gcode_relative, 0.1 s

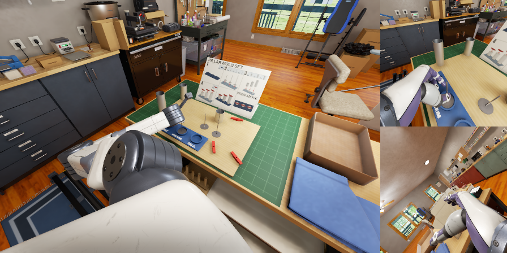R 472 -401 317, 60 80 3, 78 -60 18, 96, tips 15 -12 123, 21 106 124, 4 106 125, -13 107 122, -28 104 102. L 281 628 118, 51 19 -84, 34 -94 0, 10, tips 15 -30 125, 15 -64 125, 6 -44 72, -10 -41 64, -22 -40 59. Base. Head 65 44. Camera 84 75 626, 30 65 -69, 91 -42 0

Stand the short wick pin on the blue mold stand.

T2 G91 G1 X-5.6 Y-3.6 Z3.9 A0.0 B0.0 C0.0 S9.6
